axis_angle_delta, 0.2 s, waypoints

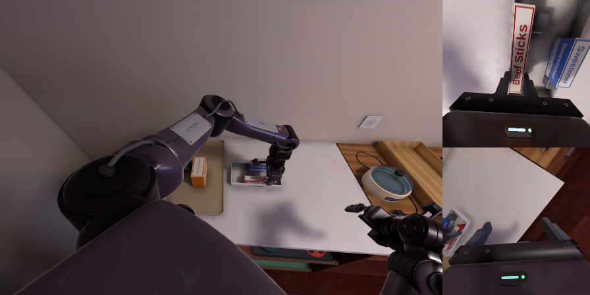R 556 -126 198, 43 12 -90, -7 -98 -17, 110. L 561 211 52, 0 0 -100, 72 70 0, 27. Base. Head 47 47. Camera 111 59 736, 46 50 -74, 73 -68 0

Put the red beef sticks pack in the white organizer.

right position: 0.0 0.0 0.0
left position: 0.0 0.0 0.0; rotation: 0.35 0.93 -0.09 0.1; gripper: 3.8
base: 0.0 0.0 0.0
